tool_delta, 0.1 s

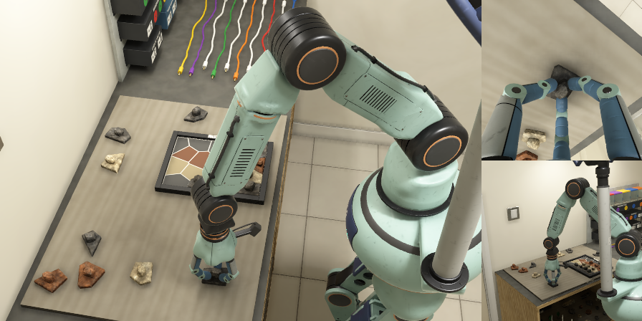R -44 1108 692, 0 100 0, -15 0 -99, 20, tips 0 -16 146, 16 9 146, -17 10 146. Base. Camera 1145, 1 73 68, 100 -1 0

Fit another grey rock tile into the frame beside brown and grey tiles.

R500500495500500500485t500511494i486491492m514491492 B500500500
